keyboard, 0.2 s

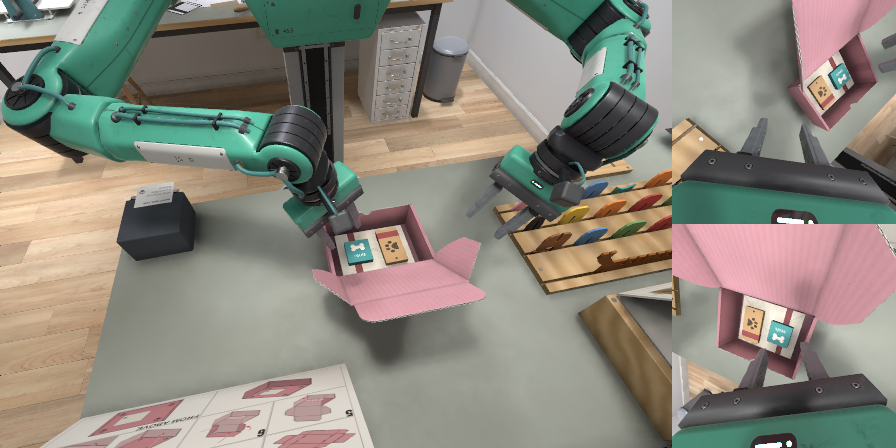R 2 454 319, 28 96 5, -77 26 -58, 48. L 253 440 329, -38 93 -4, -75 -28 60, 48. Base. Camera 579, -1 80 59, 100 2 0

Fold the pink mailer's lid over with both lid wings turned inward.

R> a45 r5 s14 q11 l8 L> d3 f2 s16 k2 e7 j5
